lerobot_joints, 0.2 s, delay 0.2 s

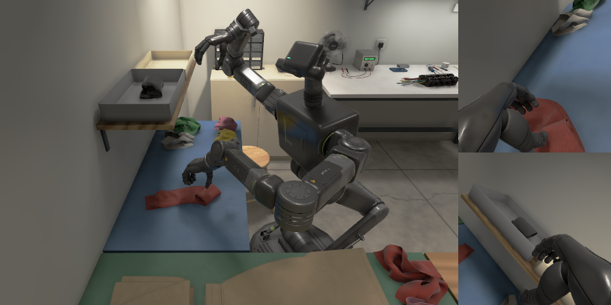R joints 145 69 -59 120 -86 106 -131, 347 -301 1221, 39 1 -92, 92 1 39, 62, tips 15 8 124, 21 85 125, 4 85 125, -12 86 121, -27 88 110. L joints 103 28 -91 109 69 -53 36, 485 -46 864, 5 -7 -100, -60 80 -8, 46, tips 15 -16 124, 21 -77 125, 4 -77 125, -12 -77 122, -28 -80 109. Torso joints 172. Base. Camera 702 760 1538, -32 -77 -55, -92 38 0
{"right_j1.pos": 144.9, "right_j2.pos": 69.4, "right_j3.pos": -59.3, "right_j4.pos": 119.8, "right_j5.pos": -86.1, "right_j6.pos": 106.3, "right_j7.pos": -130.6, "right_grip.pos": 65, "right_thumb_x.pos": 15.0, "right_thumb_y.pos": 8.0, "right_thumb_z.pos": 124.2, "right_index_x.pos": 21.1, "right_index_y.pos": 85.2, "right_index_z.pos": 125.4, "right_middle_x.pos": 3.7, "right_middle_y.pos": 85.5, "right_middle_z.pos": 124.9, "right_ring_x.pos": -12.2, "right_ring_y.pos": 86.1, "right_ring_z.pos": 121.3, "right_little_x.pos": -27.3, "right_little_y.pos": 88.1, "right_little_z.pos": 109.5, "left_j1.pos": 102.9, "left_j2.pos": 27.8, "left_j3.pos": -91.4, "left_j4.pos": 109.3, "left_j5.pos": 69.0, "left_j6.pos": -53.1, "left_j7.pos": 36.3, "left_grip.pos": 48, "left_thumb_x.pos": 15.2, "left_thumb_y.pos": -16.2, "left_thumb_z.pos": 124.4, "left_index_x.pos": 21.2, "left_index_y.pos": -76.9, "left_index_z.pos": 125.4, "left_middle_x.pos": 4.2, "left_middle_y.pos": -77.0, "left_middle_z.pos": 125.3, "left_ring_x.pos": -12.2, "left_ring_y.pos": -77.3, "left_ring_z.pos": 121.8, "left_little_x.pos": -27.5, "left_little_y.pos": -79.5, "left_little_z.pos": 109.2, "t1.pos": 171.8, "forward.pos": 0.0, "left.pos": 0.0, "turn_left.pos": 0.0}

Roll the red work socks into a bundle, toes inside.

{"right_j1.pos": 144.9, "right_j2.pos": 69.3, "right_j3.pos": -59.3, "right_j4.pos": 119.7, "right_j5.pos": -86.1, "right_j6.pos": 106.3, "right_j7.pos": -130.6, "right_grip.pos": 65, "right_thumb_x.pos": 15.0, "right_thumb_y.pos": 8.1, "right_thumb_z.pos": 124.3, "right_index_x.pos": 21.2, "right_index_y.pos": 85.9, "right_index_z.pos": 124.6, "right_middle_x.pos": 3.7, "right_middle_y.pos": 85.7, "right_middle_z.pos": 124.7, "right_ring_x.pos": -12.2, "right_ring_y.pos": 85.9, "right_ring_z.pos": 121.3, "right_little_x.pos": -27.2, "right_little_y.pos": 88.5, "right_little_z.pos": 108.7, "left_j1.pos": 105.9, "left_j2.pos": 33.1, "left_j3.pos": -91.1, "left_j4.pos": 116.0, "left_j5.pos": 71.4, "left_j6.pos": -56.2, "left_j7.pos": 38.3, "left_grip.pos": 53, "left_thumb_x.pos": 15.2, "left_thumb_y.pos": -13.9, "left_thumb_z.pos": 124.4, "left_index_x.pos": 21.2, "left_index_y.pos": -79.5, "left_index_z.pos": 125.4, "left_middle_x.pos": 4.2, "left_middle_y.pos": -79.7, "left_middle_z.pos": 125.3, "left_ring_x.pos": -12.6, "left_ring_y.pos": -80.9, "left_ring_z.pos": 121.8, "left_little_x.pos": -27.6, "left_little_y.pos": -82.1, "left_little_z.pos": 109.2, "t1.pos": 171.6, "forward.pos": 0.1, "left.pos": 0.0, "turn_left.pos": 0.0}
